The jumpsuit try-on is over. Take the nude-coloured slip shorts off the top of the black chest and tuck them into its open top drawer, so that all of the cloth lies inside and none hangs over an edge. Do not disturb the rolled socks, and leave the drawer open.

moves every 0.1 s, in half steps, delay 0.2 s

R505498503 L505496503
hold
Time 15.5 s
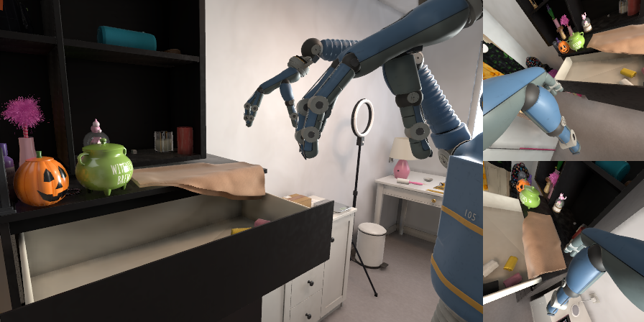C511 R533517538500600500401500511153t526483696i537667699m507668700r478668694e674455555 L552516370500600500599500489154t527517696i537333698m507332700r478331694e670451425

Li502500500m501500500r500517502
Li503500500m502500500r500566490
Li504500500m503500500r502593454
Lm503500500r504579417
Lr504537426
hold
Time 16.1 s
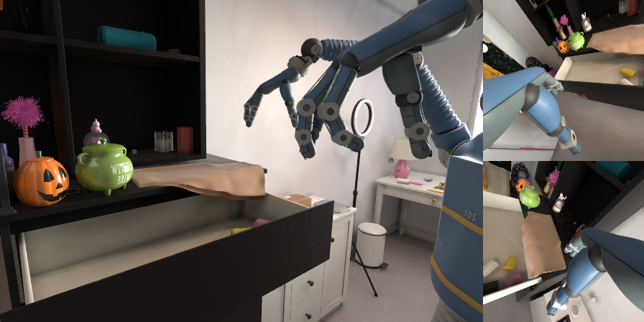C511 R533517538500600500401500511153t526483696i537667699m507668700r478668694e674455555 L552516370500600500599500489154t527517696i541333699m510332700r480428647e670451425

Lr500500488
Lt500499500i500502501m500501500
L500496510501502504500t500491502i500513501m500509500
L494498523501502508500t500486502i500515501m500512500
L482498546502506514500t500486502i501511500m500512500
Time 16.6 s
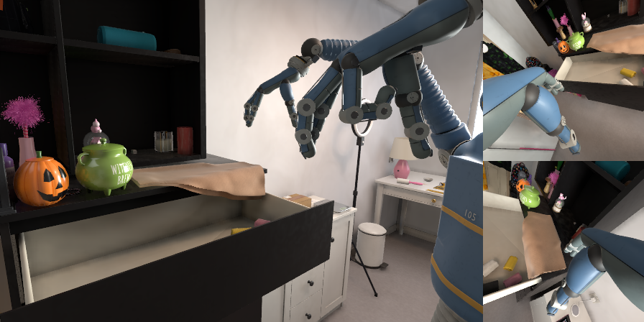C511 R533517538500600500401500511153t526483696i537667699m507668700r478668694e674455555 L552516370500600500599500489154t526516697i541338700m511335700r482435606e670451425

L470500572506508521500t500491500m500505500
L460502593507510527500t500496500i500502500m500505500
L454504606508512533500m500504500e524494518
L449504613509512537500t500507499i500502500m500503500e524492510
L448504617511514539500t500493502i500507501m500508500r500500497
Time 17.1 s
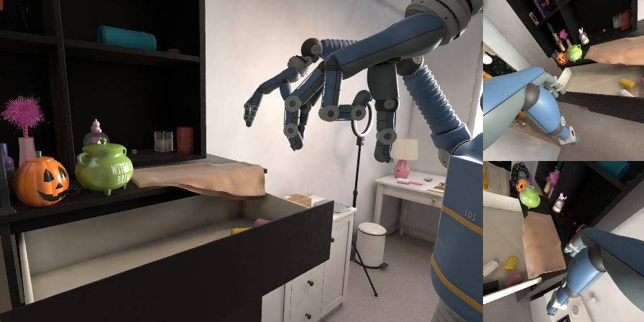C511 R533517538500600500401500510153t526483696i537667699m507668700r478668694e674455555 L545517383487599504598514484127t527501699i542349700m511347699r482435606e674450429

L448506617511514537500t500496500i500501500m500502500r500500499
L448506615511514537500t500485500i500505500m500505500r500500497
L448508615512512534500t500479500i499508501m500508500r500500495
L446510615514510532500t500505499i500496500m500497500r500500502
L446512615515508526500
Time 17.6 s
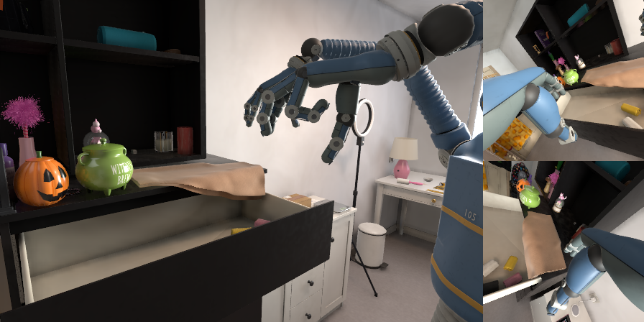C511 R533517538500600500401500510153t526483696i537667699m507668700r478668694e674455555 L532518408462591513588541476113t527493699i542355700m511354700r482435604e681448431

R504496501 L444514616514506522500e455518496
L444516616515504516500i500498499e450520495
L444518618516502511500e447518485
L444520616517498505500e442524492
L444520616520496500500e438526485
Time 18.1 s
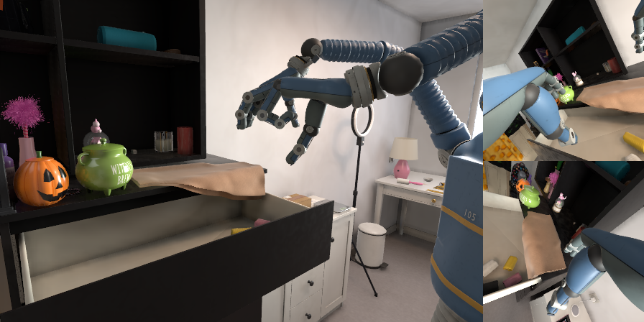C511 R533517538500600500401500510153t526483696i537667699m507668700r478668694e674455555 L517522437448582524579557478125t527501698i542350700m511350700r482435606e676450431

L444522616521492494500e434530485
L444522616522490488500e429536488
L447524611521490484500
L449524603521488480500
L456524593521488480500
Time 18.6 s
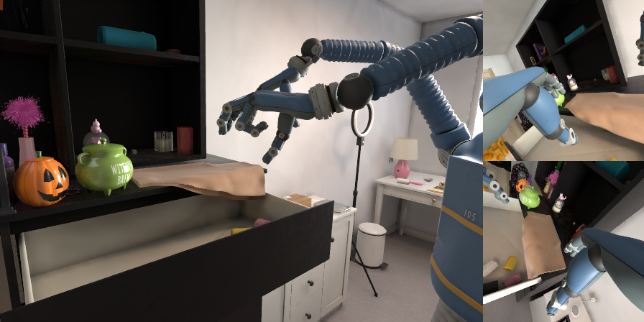C511 R533517538500600500401500511153t526483696i537667699m507668700r478668694e674455555 L504528462452581533584553491125t527501698i542350700m511350700r482435606e665454427

L461516576519488482500
L466510559518490487500e398564396
L466504547516492489500e407570435
L467508553518492487500e414574475
L459518575521490480500
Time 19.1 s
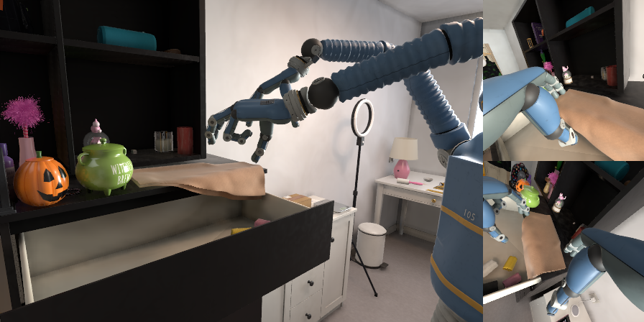C511 R533517538500600500401500510153t526483696i537667699m507668700r478668694e675455555 L496533480461584538591540504125t527501698i542350700m511350700r482435606e648462407

L450528594524486475500
L442536604526484473500
L439540602526484475500
L440546586521488482500
L445548565517492491500
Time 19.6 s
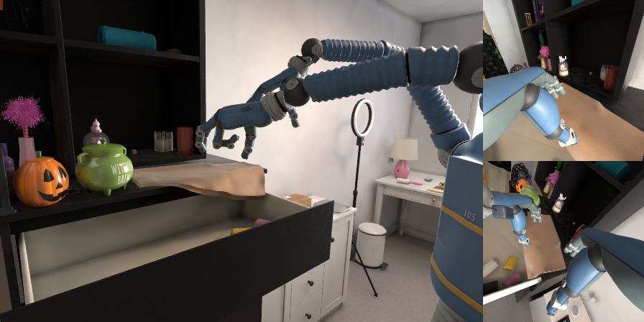C511 R533517538500600500401500511153t526483696i537667699m507668700r478668694e675455555 L487539498473584547596521517125t527501698i542350700m511350700r482435606e633478409

L456544538510494498500
L469534520507496503500
L485518505
hold
hold
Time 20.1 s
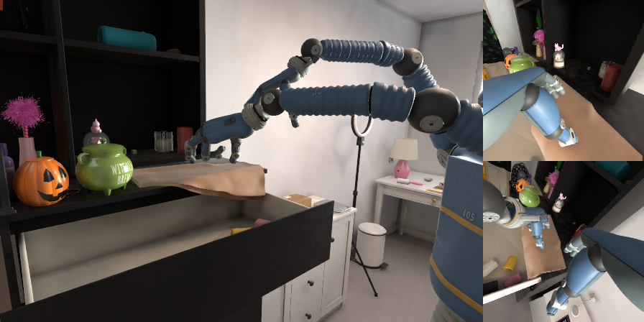C511 R533517538500600500401500510153t526483696i537667699m507668700r478668694e675455555 L476549511478582553597511523125t527501698i542350700m511350700r482435606e621501425

hold
hold
L506508499t500496500i500506500m500505500
L506520499
L508534499i500506500m500505500
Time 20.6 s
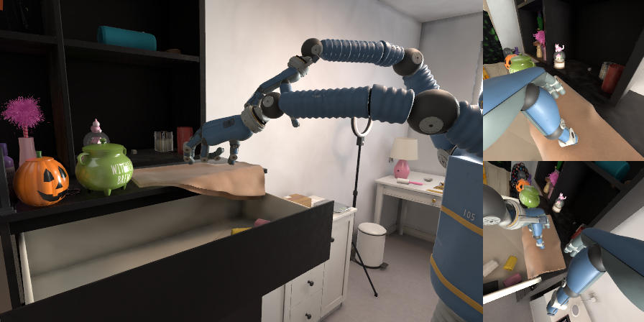C511 R533517538500600500401500511153t526483696i537667699m507668700r478668694e675455555 L475549510477581553596512524125t527501698i542350700m511350700r482435606e620502425

L508538497t500497500i500506500m500505500
L508536497t500497500i500506500m500505500
L508530497t499497500i500506500m500505500
L508522497t498496500i500506500m500505500
L506522499t497496500i500506500m500505500
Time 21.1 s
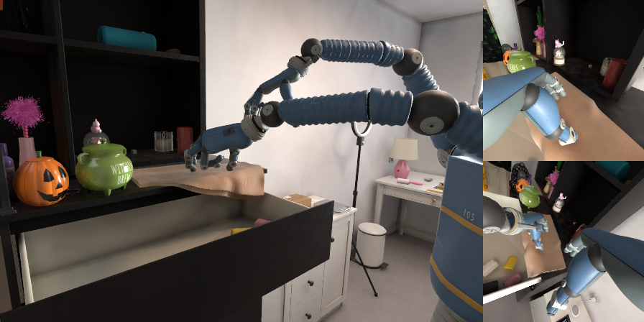C511 R533517538500600500401500510153t526483696i537667699m507668700r478668694e675455555 L475556510476581553596512524110t529496698i541361700m511359700r482435606e620503425

Lt496496500i500505500m501505500
Lt496496500i500505500m501505500
Lt496495500i500505500m500505500
Li500505500m500505500
Lt496495500i500505500m500505500
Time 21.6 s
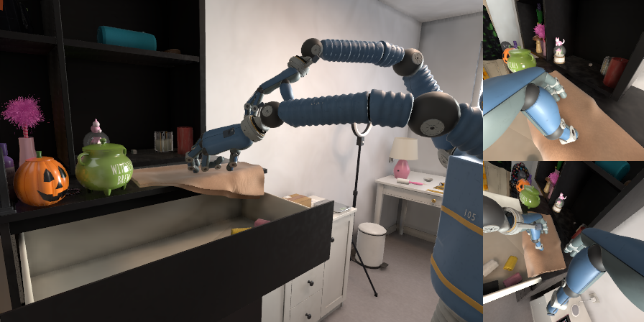C511 R533517538500600500401500510153t526483696i537667699m507668700r478668694e674455555 L476557510478581554597510524099t531493698i541370700m511366700r482435606e619504424

Lt496495500i500505500m500505500
Lt495494500i500505500m500505500
Li500505500m500505500
L502516500t495494500i500505500m499505500
Lt495494500i500505500m499505500
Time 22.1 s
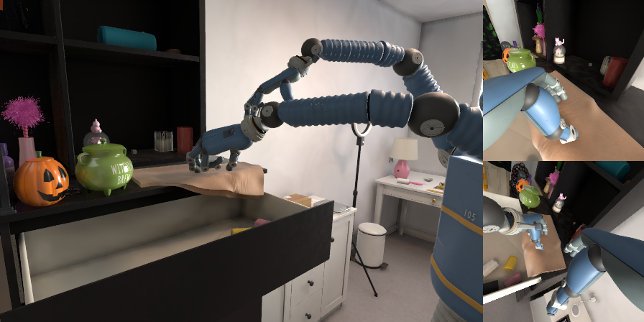C511 R533517538500600500401500510153t526483696i537667699m507668700r478668694e674455555 L476557510478581554597510524092t531491698i541377700m512371700r482435606e619504424

Lt495494500i500504500m499506500
Lt495493500i500504500
Li500504500m500506500
Lt495493500i500504500m500506500
Lt495493500i500504500m500506499
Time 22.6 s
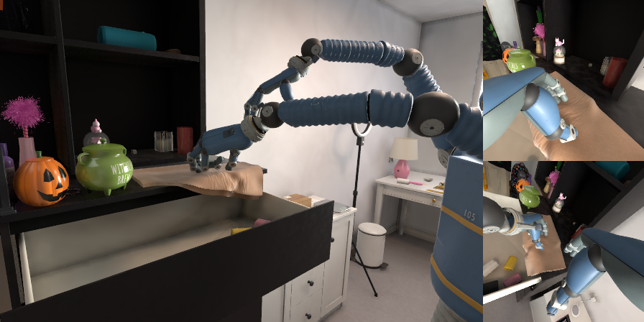C511 R533517538500600500401500510153t526483696i537667699m507668700r478668694e674455555 L475557511477581554597511524083t531489698i541385700m511376700r482435606e619504424

Lt495493500i500504500m500506499
Lt495493499i500504500m500506499
Lt495492500i500504500
Lt495492500i500504500m499505500
Lt495496500i500504500m499505500
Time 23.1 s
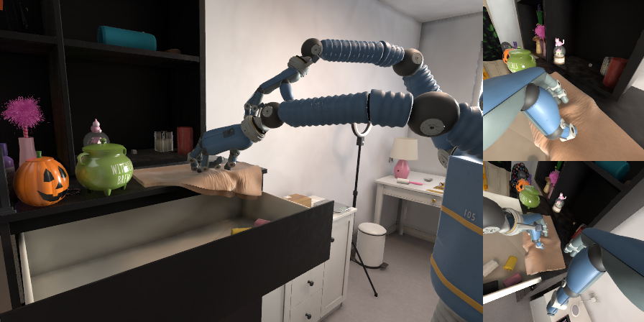C511 R533517538500600500401500510153t526483696i537667699m507668700r478668694e674455555 L475557511477581554596511524073t532484698i541391700m512381700r482435606e619504425

Li500504500m499505500
Li500504500m499500500
Lt495498500i500504500
Li500504500
Li500504500
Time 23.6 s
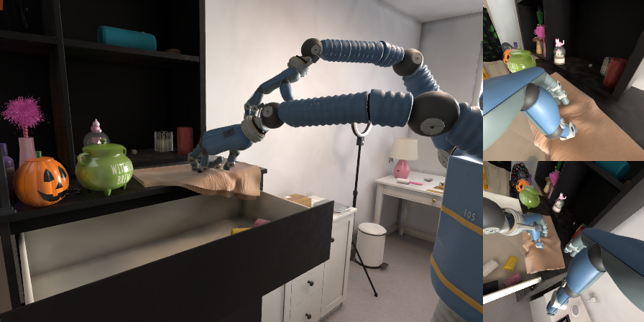C511 R533517538500600500401500510153t526483696i537667699m507668700r478668694e674455555 L475557511477581554596512524068t531483698i541397700m511382700r482435606e619503425

Li500504500
Li500504500
Li500505500
Li500505500
Li500505500
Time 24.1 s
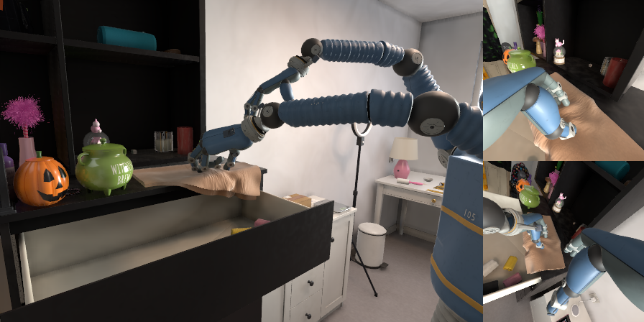C511 R533517538500600500401500510153t526483696i537667699m507668700r478668694e674455555 L475557511477581554596512524065t531483698i541403700m511382700r482435606e619503425

Li500505500
Li500505500
Li500505500
Li500505500
Li500505500
